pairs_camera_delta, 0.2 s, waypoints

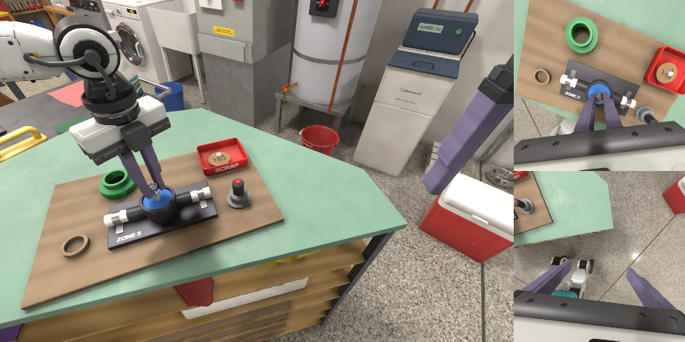R 279 15 276, 0 71 70, 100 5 -5, 128. L -208 32 476, 0 71 70, 64 -54 55, 18. Base. Camera 455, 0 -71 -70

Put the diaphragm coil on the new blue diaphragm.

L: position x=+0 y=+2 z=+2 rotation rx=-0.1 ry=+0.0 rz=+0.1 grip=-18 | base forward=+0 left=+0 turn_left=+0.0
